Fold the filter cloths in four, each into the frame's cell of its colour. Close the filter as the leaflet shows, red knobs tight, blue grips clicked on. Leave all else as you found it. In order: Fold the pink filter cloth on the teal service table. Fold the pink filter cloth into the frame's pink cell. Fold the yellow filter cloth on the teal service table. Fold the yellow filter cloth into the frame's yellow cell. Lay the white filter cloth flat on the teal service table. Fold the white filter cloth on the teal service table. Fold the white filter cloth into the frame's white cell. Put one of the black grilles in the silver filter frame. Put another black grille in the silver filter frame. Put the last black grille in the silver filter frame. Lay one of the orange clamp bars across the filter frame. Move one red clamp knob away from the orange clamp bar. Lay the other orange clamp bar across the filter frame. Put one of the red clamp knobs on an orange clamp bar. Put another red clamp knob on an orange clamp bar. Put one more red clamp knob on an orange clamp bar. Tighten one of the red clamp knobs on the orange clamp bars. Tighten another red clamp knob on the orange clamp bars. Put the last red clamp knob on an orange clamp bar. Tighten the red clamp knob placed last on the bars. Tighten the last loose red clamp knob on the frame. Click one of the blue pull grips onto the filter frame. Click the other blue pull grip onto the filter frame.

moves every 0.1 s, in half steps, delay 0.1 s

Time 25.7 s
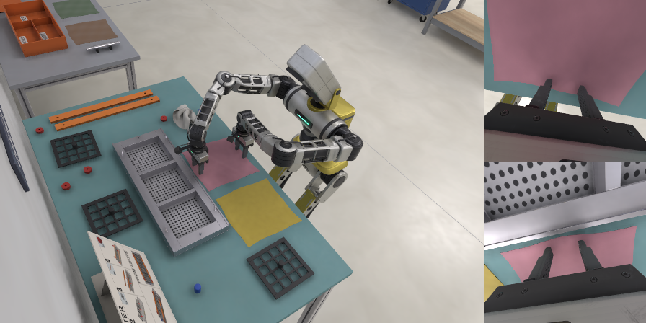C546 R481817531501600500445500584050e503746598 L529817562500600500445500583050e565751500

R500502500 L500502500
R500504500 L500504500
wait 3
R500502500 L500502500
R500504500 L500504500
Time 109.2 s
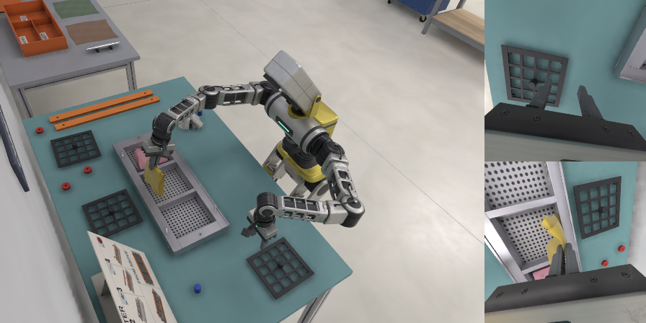C546 R438781496473594482421467448004e488744568 L543791428500600500445500584050e614749435

R474486485489500517500
R470490483489500517500
R470496480490500515500
R469502478492500512500
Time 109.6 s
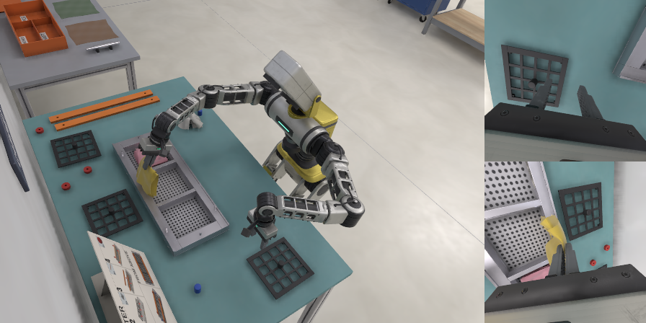C546 R432779493462589475426454451004e487744569 L543791428500600500445500584050e614749435

R468504479493500510500
R471506482493500510500
R476508485495500508500
R487512491496500507500
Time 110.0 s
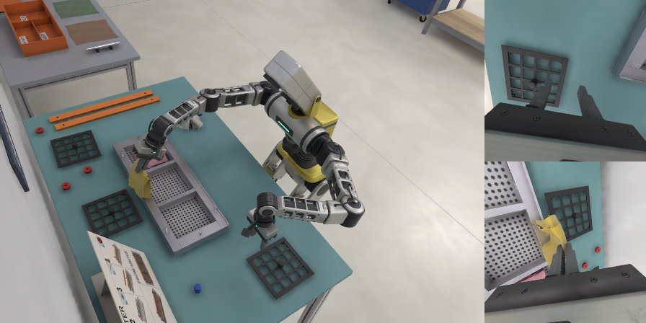C546 R426780489456585471429447453004e490746564 L543791428500600500445500584050e614749435

R501516498
R511522509499500502500e480504535
R517526514
R520524513
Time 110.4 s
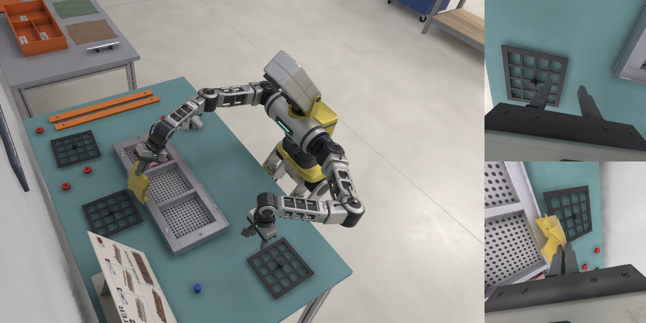C546 R428784490454584470430445454004e486748570 L543791428500600500445500584050e614749435

R520522513
R520518513499500502500
R522518514
R522516514
